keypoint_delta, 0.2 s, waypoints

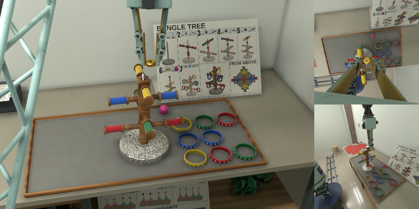R -14 520 991, 1 100 3, 100 -1 -7, 30. Camera 1642, 1 57 82, 100 -1 0

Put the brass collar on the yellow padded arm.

R486494483508500493489500495
